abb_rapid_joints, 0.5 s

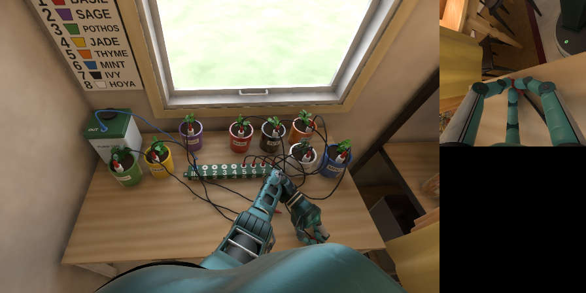R joints 69 33 39 -78 -106 -68, 26 -426 19, -70 -2 -72, 72 1 -70, 7, tips 0 -12 153, 11 6 150, -10 6 150. Torso joints 645. Base. Head -40 52. Camera 87 -47 773, 47 -40 -78, -65 -76 0
MoveAbsJ [69.4,32.5,39.0,-78.0,-106.3,-68.4], vmax, fine, tool0;
g_MoveTo 7.5;
Set_thumb [0.0,-11.9,153.1];
Set_index [10.6,6.1,149.7];
Set_middle [-10.4,6.0,149.8];
Set_torso [644.8];
Set_base [0.0,0.0,0.0];
Set_head [-40.2,51.6];

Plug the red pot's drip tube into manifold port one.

MoveAbsJ [69.6,33.0,36.9,-77.3,-105.7,-67.1], vmax, fine, tool0;
g_MoveTo 22.1;
Set_thumb [0.0,-5.9,150.1];
Set_index [-22.2,-12.8,120.2];
Set_middle [22.6,-13.0,119.4];
Set_torso [645.7];
Set_head [-40.1,51.6];
